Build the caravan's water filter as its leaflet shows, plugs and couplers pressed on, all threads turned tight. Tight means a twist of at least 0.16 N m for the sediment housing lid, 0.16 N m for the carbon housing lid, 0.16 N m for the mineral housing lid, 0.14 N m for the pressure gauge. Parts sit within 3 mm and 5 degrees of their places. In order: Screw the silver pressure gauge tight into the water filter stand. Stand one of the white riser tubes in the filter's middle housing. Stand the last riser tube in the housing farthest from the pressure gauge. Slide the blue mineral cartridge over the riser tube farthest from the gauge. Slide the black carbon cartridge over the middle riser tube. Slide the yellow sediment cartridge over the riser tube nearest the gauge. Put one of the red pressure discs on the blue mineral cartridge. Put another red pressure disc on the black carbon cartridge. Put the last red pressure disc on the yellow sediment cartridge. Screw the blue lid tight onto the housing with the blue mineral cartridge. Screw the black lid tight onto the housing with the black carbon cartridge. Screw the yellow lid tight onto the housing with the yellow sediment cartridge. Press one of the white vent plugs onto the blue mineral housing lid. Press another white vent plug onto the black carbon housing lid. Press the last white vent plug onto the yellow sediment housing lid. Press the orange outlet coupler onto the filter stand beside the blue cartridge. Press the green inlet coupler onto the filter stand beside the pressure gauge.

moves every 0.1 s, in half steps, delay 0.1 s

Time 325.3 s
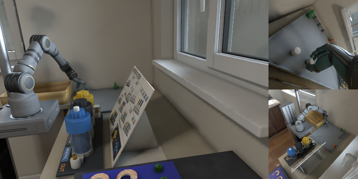C518 R403606585498598479599500488022t513522605i518558605m503556605e371515531

Rt500504500i500496500m500495500
Rt500505500i500496500m500495500
Rt500500499i500496500m500499500
R502500498t500502499i500499500m500499499
Rt500506498i500498499m500497498
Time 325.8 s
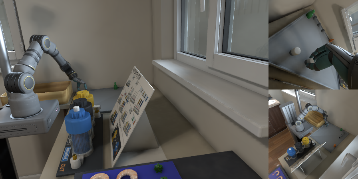C518 R403606585498598479599500488015t513524605i518553605m503552606e371515531

Rt501511498i500496499m500496499
hold
R502494498t500509498
R502468494
R505438486
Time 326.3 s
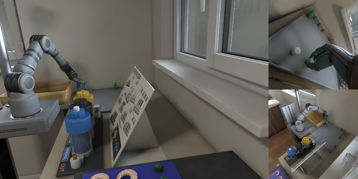C518 R403606585498598479599500488013t513526605i518553605m503551606e371514530

R513406461
R520394433
R526396403t500509497i499495498m501496498
R531408386t501510497
R534420374t501511497i499494498m500495498
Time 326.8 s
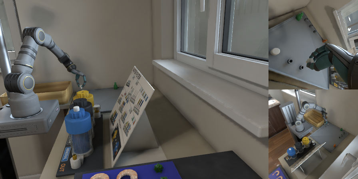C518 R406588575498598480599500488013t513526605i518553605m503551606e369503517

R537430368m500495498
R539436362t500511497
R539442360
R539448358
R539452358
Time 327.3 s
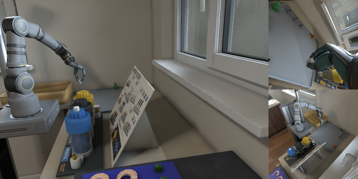C518 R415571544498598480599500488013t513526605i518553605m503551606e360492485

R539454358e449510386
R539458356e449520392
R539462356e448528400
R541464354
R541466354
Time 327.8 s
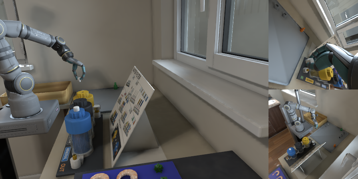C518 R423562512497598480599500488013t513527605i518553605m503551606e348496461

R541470354
R541472354e453536451
R542476352e463534460
R542480352e470530468
R542484350e479522477
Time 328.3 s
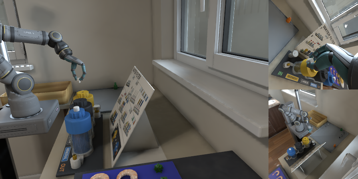C518 R431556481497598480599501488013t513527605i518553605m503551606e338504450

R544488351e489516481
R544496352e501512482
R539508360e509508483
R536518376e515506483
R526528409
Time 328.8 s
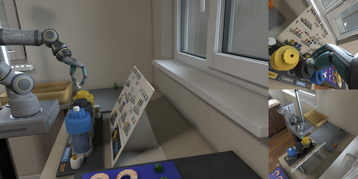C518 R440555450497598481599501488013t513527605i518553605m503551606e338507446

R518534441
R510526471
hold
hold
hold
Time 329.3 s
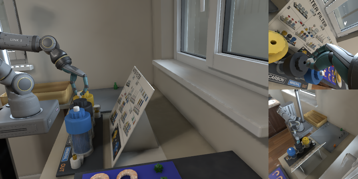C518 R443561439497598480599500488013t513527605i518553605m503551606e340507445

R500502500500500498500
R498506502502500498500
R498508502
R500508502
R500508500
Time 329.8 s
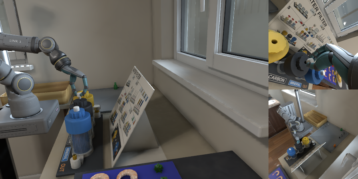C518 R442562440498598480599499488013t513527605i518553605m503551606e339508445

R502508500
R502508500
R502506500
hold
hold
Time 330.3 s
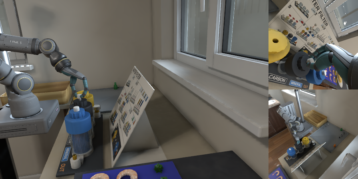C518 R442563440498598480599499488013t513526605i518553605m503551606e339508445

R502502500
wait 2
R502504498t499510497
R502510498
R502514498
R500516498
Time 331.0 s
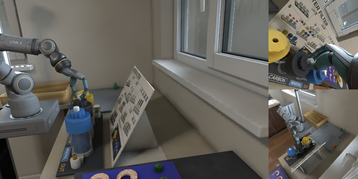C518 R442564439498598480599499488013t512526604i518552605m503551606e339507445

hold
hold
R502508500
hold
hold
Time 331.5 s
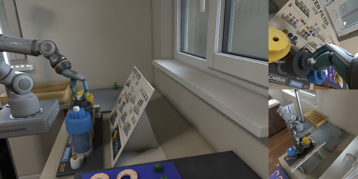C518 R442565439499598480599499488013t511526604i517552605m503551606e339507445

Rt501505499i500497499m500497499
Rt501500500i500500501m500499500
Rt500499500i500501500m500501500
Rt500499500i500502500m500502500
Rt500498500i500502500m500503500
Rt500498500i500503500m500503500
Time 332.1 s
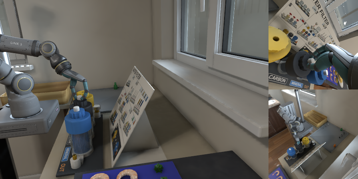C518 R442565439498598480599499488016t511524605i518554605m503553606e339507446

Rt501494500i500508500m500507500
Rt501495500i500510500
Ri500510501
Ri500508501
R502492498508500499500
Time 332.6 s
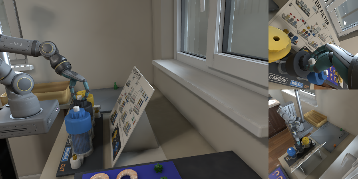C518 R442565439498598480599499488029t512519605i517561605m503560606e339507446

R504478496520500499500
R504466494530500498500i501500500
R504462496530500498500i500495500
R502470498524500498500i500494500
R502484500
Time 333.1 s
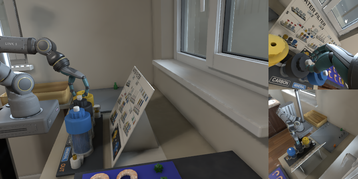C518 R442560439500600497599500488031t512518605i518563606m503560606e338513440

hold
hold
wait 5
Rt498487500i500488500m500488500
Rt498482500i500477492m501478490
Ri499477491m501479489
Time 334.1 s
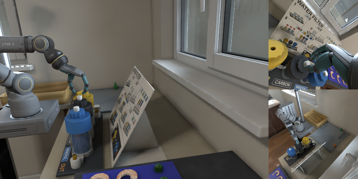C518 R442559439500600500599500488029t511512605i518554606m503554606e338513439

Ri498482490m501480486
Ri499488490m501484484
Ri499492492m500486483
Ri499496493m500492486
Ri500497493m500497489
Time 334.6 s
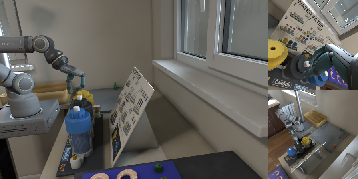C518 R442559439500600500599500488013t510500605i516528590m504524581e338513439

Ri500498493m500500491
Ri500498493m500501492
Ri500499493m500502493
Ri500500493m500503493
Ri500500494m500503494
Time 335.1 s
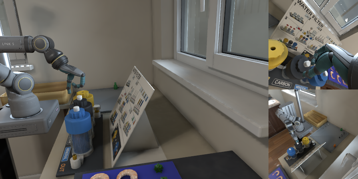C518 R442559439500600500599500488012t510500605i516525578m504524567e338513439

R500504502i500501493m500504494e500504496
R488516507i500501493m500504494e488508497
R475530510i500501494m500504495e476512502
R475542510i500502494m500505495e476510504
R484546507i500502494m500504496
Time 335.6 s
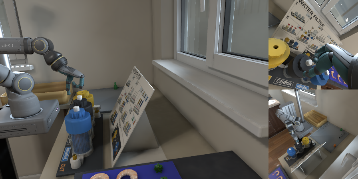C518 R440562440500600500599500488015t510500605i516526568m504530557e334515439

R496540504i500503494
R500528502i501503494
R502520504i501503495
R502516504i501504495
R500524504i500504496
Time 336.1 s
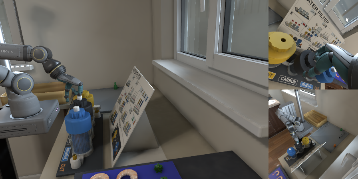C518 R438568441501600500599499488019t510500605i517531558m504534553e334515440

R500532504i500504496
Rm500501501
hold
R500520500m501502503
R500516500502500506500
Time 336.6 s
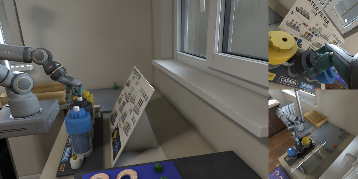C518 R439570442502600500599497488022t510500605i517535553m505534553e334514440

R500506500m500502504
R500492498m500502504
R502476498m499501504
R502460498e500506494
R502450500m499499498
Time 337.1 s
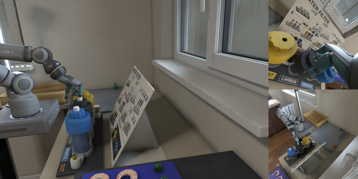C518 R438568442500600500599500488023t510500605i517535553m505535557e334514440

R502452500m500499497
R502466500m500499497
hold
hold
hold
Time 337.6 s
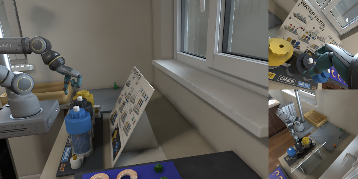C518 R438560442500600500599500488022t510500605i517535553m504534554e334515440

hold
R510486525500496500500t502502500i500496522m500503529
R518476555498494500500t502508500i501513545m499530551
R518480597496488500500t502509500i501531547e523476512
R510498629496486502500t501508500e525474516
R501516646496482500500t501505500e523474520
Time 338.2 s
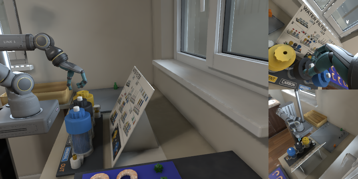C518 R440557452500600499600500493035t512508605i518552601m504558603e337511442

R494526650496482500500t500504500e527470524
R488534650496480500500t500504500e530468528
R484538649496480500500t500499500i500497500m500498500e536464532
R482542649496478500500t501516497i500487498m500493499e544462539
R479542647496478500500t500505499i500498500m500499500e549460547
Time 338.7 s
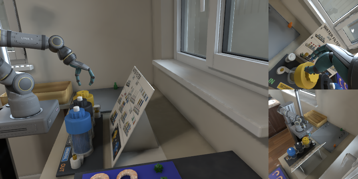C518 R438563485500600494600500507036t513513605i518561605m503563605e344503449

R477544645496478500500t500499500i500505501m500503501e552458557
R475544645496478500500i500508501m500504501e554458570
R473546645496476500500e555462584
R473546645496476500500t500499500e552466594
R469546644496476498500e547474603
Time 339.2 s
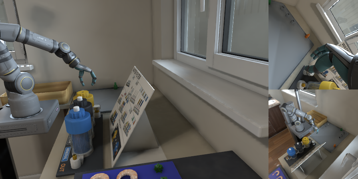C518 R433572514502600490598500522035t513515605i518563605m503563606e354496461

R467546644496478498500e543482609
R465546644496478498500
R463544644496478498500
R461544644496476498500
R457542642498476498500
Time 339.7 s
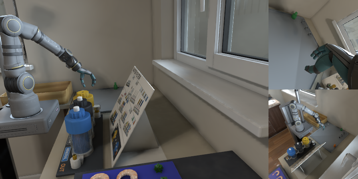C518 R425583548506599486592500539035t513515604i518563605m503563606e364493490

R453542639498478498500
R449540639498480498500
R445538637496480498500
R441534634498480498500
R436528622498482498500
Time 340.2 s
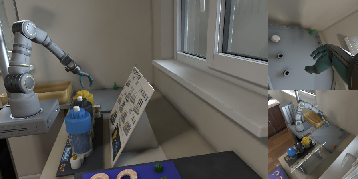C518 R414592579509598484584501554035t513515604i518563605m503563606e366500513

R437520608500486498500
R445512583500488498500
R458504557500492498500
R474502530
R489498511500498500500
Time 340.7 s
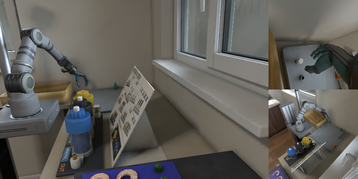C518 R401596599512598484579500561035t513515604i518563605m503563606e364507524

hold
R502498498
hold
R502502498
R502520496
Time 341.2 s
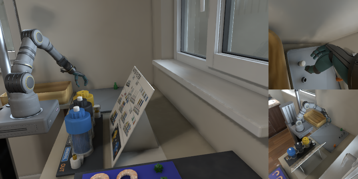C518 R400596600513598484579500562035t513515604i518563605m503563606e364507524

R502540496
R502554496
R504554496e488522525
R502536496
hold
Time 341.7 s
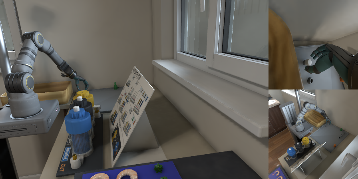C518 R401606600512598484579500562035t513515604i518563605m503563606e363511528

hold
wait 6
Rt500505500i500495500m500494500
hold
Rt500505500i500495500m500494500
Rt500504500i500495500m500494500
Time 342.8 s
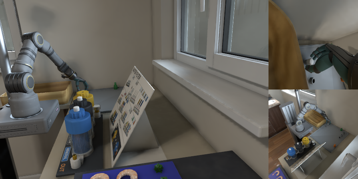C518 R401606600513598484579500562028t513519604i518560605m503559606e363511528

Rt500504500i500495500m500494500
Rt500504500i500495500m500494500
Rt500504500i500495500m500494500
Rt500504500i500495500m500494500
Rt500499500i500499500
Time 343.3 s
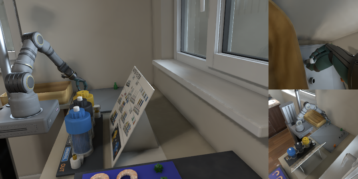C518 R401606600513598484579500562015t513524605i518553606m503550606e363511528

Rt500505499i500498499m500499499
Rt500510497i500496498m500498498
Rm500499498
R502482494500502500500i499495499m500497499
R505456488500504500500m501496498
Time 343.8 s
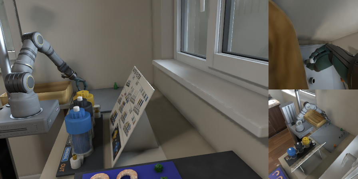C518 R401606600513598484579500562013t513525604i518552605m503550606e363511528

R510428467500512500500t501508498i499494498
R520414433500520500500i500493498
R530412402500528500500
R536418380500532500500t501510497
R538426372500536500500t501511497i499493498m500495499
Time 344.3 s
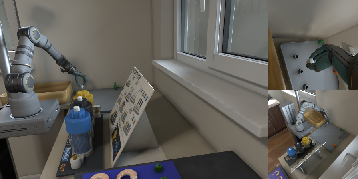C518 R404591587511598483586500551013t513525604i518551605m504549605e363500513

R539434368498538500500
R541438366498540500500t501511497m500495498
R541442364498540500500
R543444360498542500500
R541446360498542502500
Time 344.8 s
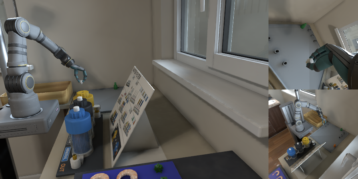C518 R412577559505598481597500525012t513525604i517551605m504549606e362493491

R541448360498542502500
R541452360498542500500
R543454358498542500500
R543456358498544500500e481512419
R543458358498544500500
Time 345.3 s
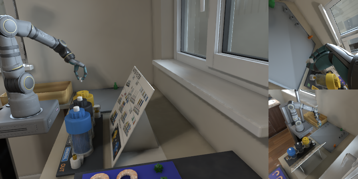C518 R421566529499598480600500494012t513525604i517551605m503549606e359493470

R543460358498542500500
R543464356498540500500
R543466354498540500500
R543472354498540500500e472514466
R543476354498538500500e477512477
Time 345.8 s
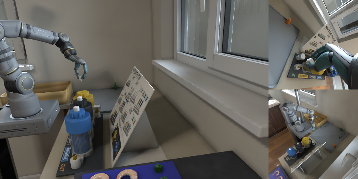C518 R430558498492598481593501464012t513525604i517551605m503549606e352497459

R543488358498534500500e483508487
R539500368498530500500e488502499
R533514394498524500500e495496508
R523526425498518500500
R515528459498512498500
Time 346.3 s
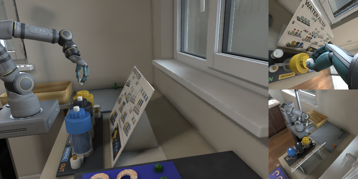C518 R437557470487598484582501443012t513525604i517551605m503549606e350497458

R507518480
hold
hold
hold
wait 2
R502500500
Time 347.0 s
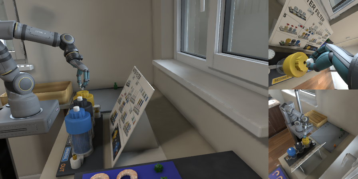C518 R439560467488598483580500440012t513525604i517551605m503549606e351497459

R502502500
hold
Rt499511497m500496498
hold
hold
R500504498504500498500
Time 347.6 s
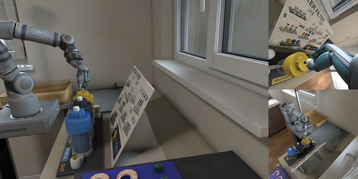C518 R439561467488598483580500440012t512525604i517551605m503549606e351497460

R498506498506500494500
R498508496506500494500
R498508498
R502508500
R502508500
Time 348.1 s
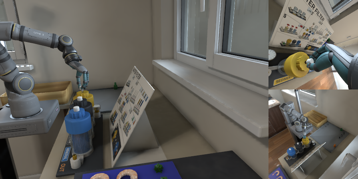C518 R438562466491599486580499440012t512525604i517551605m503549606e349498458

R502506500
R500506498
Rt502511497i500492497
hold
R502502500
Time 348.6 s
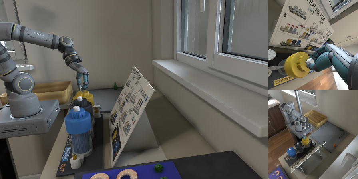C518 R438563466491599486580499440012t513525604i518551605m503549605e349497458

hold
hold
R500504500
R500508500
R500514500
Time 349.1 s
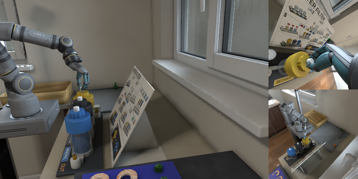C518 R438563466491599486580499440012t513525604i518551605m503549605e349497458

R500516500
hold
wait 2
Rt501506499i500497499m500498500
Rt500501500i500499500m500499500
Rt500499500i500501500m500501500
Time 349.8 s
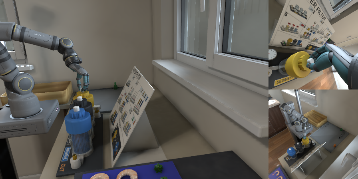C518 R438565466491599486580499440012t513525604i518551605m503549605e350497459

R502508498t500498500i500501500m500502500
Rt500498500i500502500m500502500
Rt500497500i500503500m500503500
Rt500494500i500508500m500509500
Rt500496500i500510500
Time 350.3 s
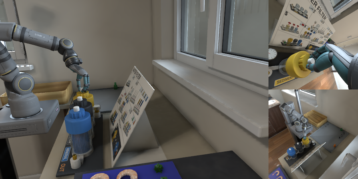C518 R438565466491599486580499440019t512521605i518553605m503552605e350497459

Rt501497500i500510501
Rt501498500i500507501
R500492498506500496500i500505501
R500476498515500491500t500501500i500505501
R500464498521500485500t500501500i500501500e467526458
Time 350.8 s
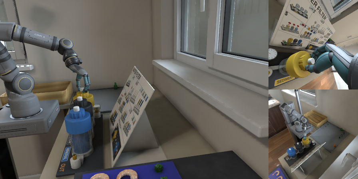C518 R438565466492599488580500440031t513517604i518563605m503560605e348498457

R500460498521500485500i500497500e469526460
R502470498517500489500i500496500e478520471
Re489512485
hold
hold
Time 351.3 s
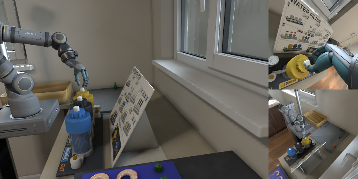C518 R438559466500600501580500440029t513518604i518561606m503560605e343502451

hold
Rt499493500i500494500m501494500
Rt497482500i500483498m501481495
Ri500477492m501479489
Ri499478490m501480487
Ri498485491m500482485
